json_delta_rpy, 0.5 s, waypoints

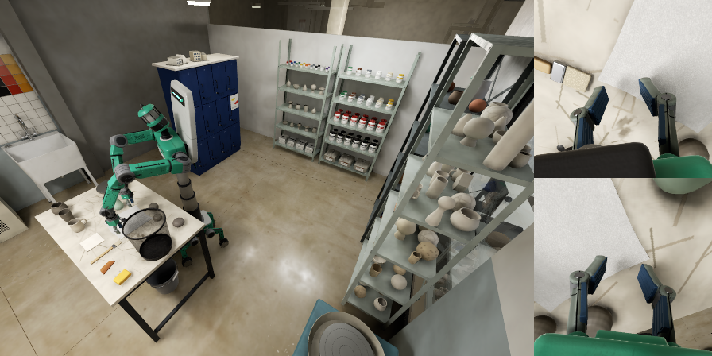R 462 -5 65, 0 0 -100, -42 -91 0, 42. L 578 245 66, 0 0 -100, -42 -91 0, 42. Base. Camera 280 1690 1397, -46 -63 -62, -82 57 3

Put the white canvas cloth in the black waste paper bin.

{"right": {"position": {"x": -1.0, "y": -1.5, "z": -48.9}, "rotation": {"roll": 0.1, "pitch": -0.2, "yaw": -0.1}}, "left": {"position": {"x": -1.5, "y": -0.4, "z": -49.4}, "rotation": {"roll": 0.1, "pitch": -0.4, "yaw": 0.0}}, "base": {"forward": 0.4, "left": 0.2, "turn_left": 0.0}}
